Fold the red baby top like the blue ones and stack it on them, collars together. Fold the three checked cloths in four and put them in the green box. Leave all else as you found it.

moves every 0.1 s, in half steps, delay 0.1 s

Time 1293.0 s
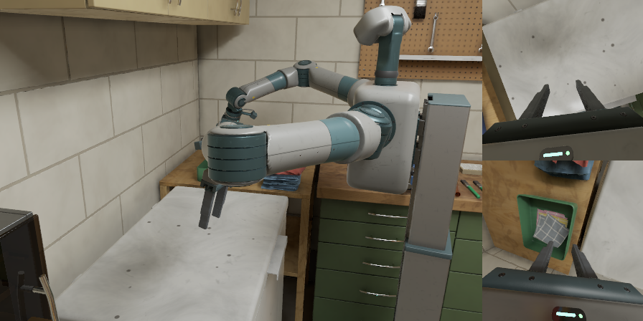C518 R485625679483593533478529407048e572541691 L479628508478597509540500592068e501551418

hold
hold
R502498500500500500500
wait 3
R506504511498502498496
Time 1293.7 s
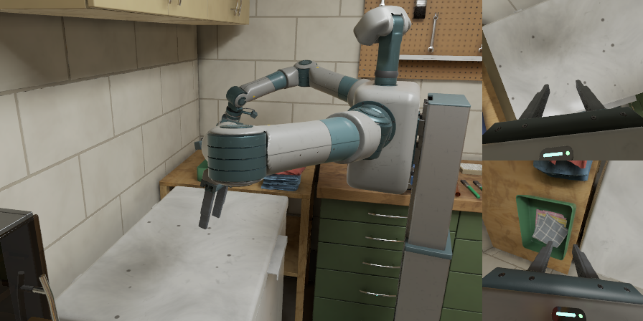C518 R485625679483593532478528406051e572541692 L479628508478597509540500592068e501551418

R509510521494502499489
R516520536489504496500
R520526548487506496492
R523534555483508495500
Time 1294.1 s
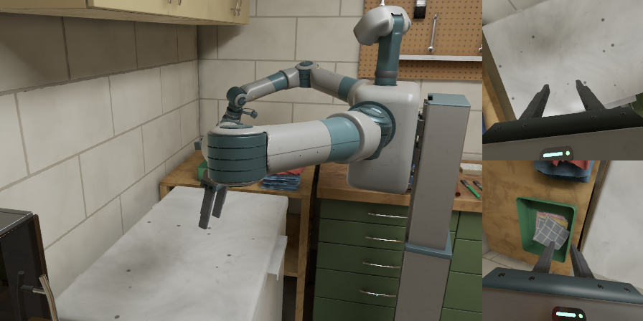C518 R486627682484595529477525406032e574542693 L479628508478597509540500592068e501551418

R523540559481508493491
R523544557481510493500
R521546553481510493493
R520548548483510493500
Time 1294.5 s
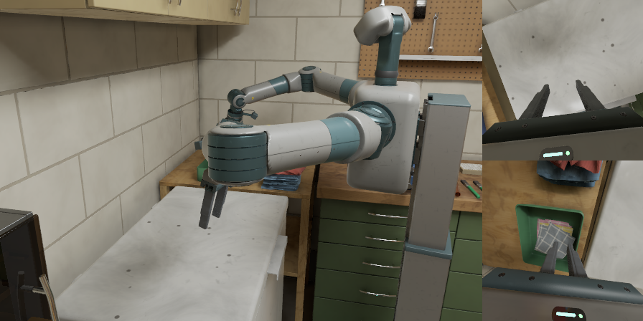C518 R490634692490598519473515405016e578547696 L479628508478597509540500592068e501551418

R519548544483508493494
R518550540485506492500
R518552538485506492496
R515552534487506494500
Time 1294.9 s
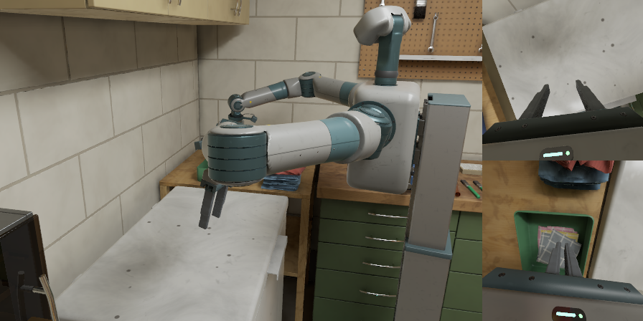C518 R492643699495599509469507405002e579554697 L479628508478597509540500592068e501551418

R513552528487506494495
R509548519489506494500
R506544511e476526488
R505542505
